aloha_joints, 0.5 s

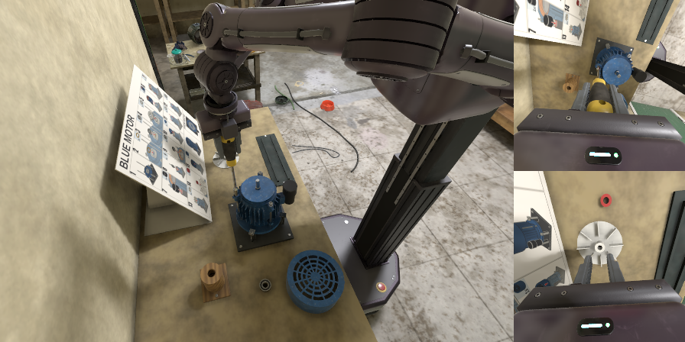R joints 77 37 -121 60 -51 9 30, 537 -335 84, 0 0 -100, -100 0 0, 26. L joints 110 3 -115 72 -72 27 79, 538 -7 359, -2 -1 -100, -99 -17 2, 33. Torso joints 911. Base. Camera 570 475 821, -13 -65 -75, -97 23 -3
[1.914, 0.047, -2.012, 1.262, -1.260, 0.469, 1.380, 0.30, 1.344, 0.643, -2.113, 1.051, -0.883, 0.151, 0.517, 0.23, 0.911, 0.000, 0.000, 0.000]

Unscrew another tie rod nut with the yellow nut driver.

[1.879, 0.074, -1.962, 1.263, -1.291, 0.402, 2.548, 0.00, 1.344, 0.641, -2.113, 1.048, -0.883, 0.153, 0.516, 0.23, 0.911, 0.000, 0.000, 0.000]
